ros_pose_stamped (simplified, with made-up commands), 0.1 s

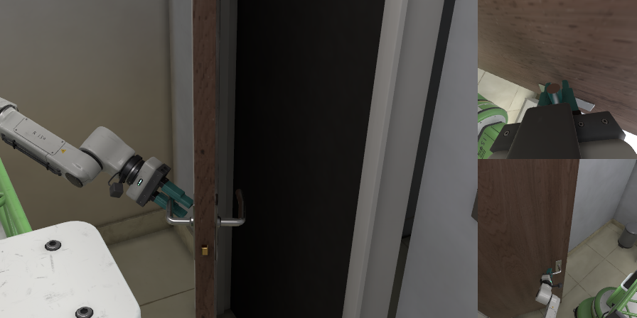R 317 -485 1004, -71 -57 -43, -12 -49 86, 20. Camera -956 43 2076, 73 -38 -56, -45 -90 2
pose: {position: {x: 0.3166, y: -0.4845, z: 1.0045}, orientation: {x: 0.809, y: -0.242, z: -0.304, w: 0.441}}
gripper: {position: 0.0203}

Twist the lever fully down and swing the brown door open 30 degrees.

pose: {position: {x: 0.3316, y: -0.4580, z: 1.0044}, orientation: {x: 0.806, y: -0.261, z: -0.304, w: 0.436}}
gripper: {position: 0.0000}
